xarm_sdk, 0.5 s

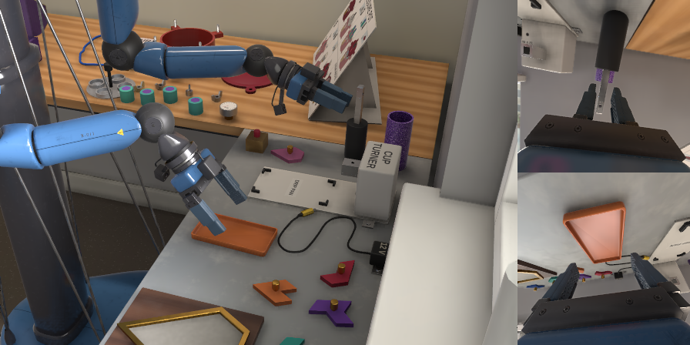R 434 -112 60, 64 -4 -76, 6 100 0, 94. L 580 257 136, 95 -13 -27, 14 99 0, 29. Base. Camera 788 -1021 820, -25 79 -57, 95 30 0
right.set_servo_cartesian([433.7, -112.3, 59.6, 179.8, 40.2, 176.3])
right.set_gripper_position(850)
left.set_servo_cartesian([580.3, 256.6, 136.1, -179.8, 74.2, 172.3])
left.set_gripper_position(263)
base.move(0.0, 0.0, 0.0)

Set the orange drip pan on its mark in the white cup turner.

right.set_servo_cartesian([433.5, -109.7, 52.1, 179.8, 40.2, 176.3])
left.set_servo_cartesian([580.7, 256.6, 135.7, -179.7, 74.2, 172.4])
base.move(0.2, 0.1, 0.0)
